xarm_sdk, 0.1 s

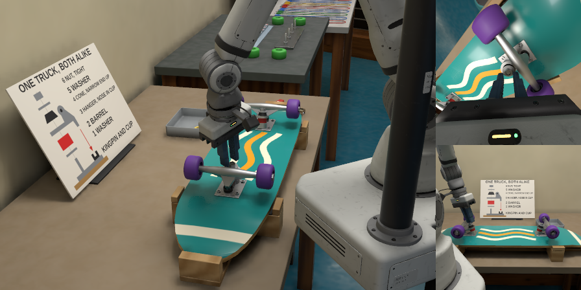R 302 279 963, 20 -16 -97, -27 94 -21, 18. Base. Camera -651 718 1489, 83 -36 -43, -41 -91 -3
arm.set_servo_cartesian([302.3, 278.9, 962.6, -167.5, 8.4, -162.1])
arm.set_gripper_position(139)
base.move(0.0, 0.0, 0.0)

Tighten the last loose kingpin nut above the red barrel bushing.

arm.set_servo_cartesian([302.9, 277.9, 954.5, -167.2, 7.5, -159.5])
base.move(-0.1, 0.1, 0.0)
